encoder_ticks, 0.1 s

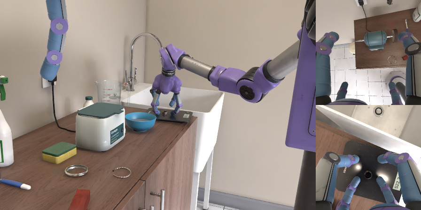R joints 36 35 62 160 107 -35, 669 -670 47, 17 -30 -94, -94 23 -24, 76, tips 0 -47 179, 47 0 179, 0 48 178, -48 0 178. L joints 21 120 133 -105 83 -28, 471 416 425, 49 18 -85, 64 -74 21, 195, tips 0 110 179, 110 0 179, 0 -110 179, -110 0 179. Camera 95 673 442, 40 -88 -26, -90 -43 5
2463,2441,2758,3868,3267,1646,76,0,-47,179,47,0,179,0,48,178,-48,0,178,2291,3415,3560,850,2998,1726,195,0,110,179,110,0,179,0,-110,179,-110,0,179

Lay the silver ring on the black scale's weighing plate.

2464,2444,2769,3861,3284,1638,81,0,-48,179,47,0,179,-1,53,179,-52,0,179,2292,3414,3560,849,3000,1725,195,0,110,179,110,0,179,0,-110,179,-110,0,179
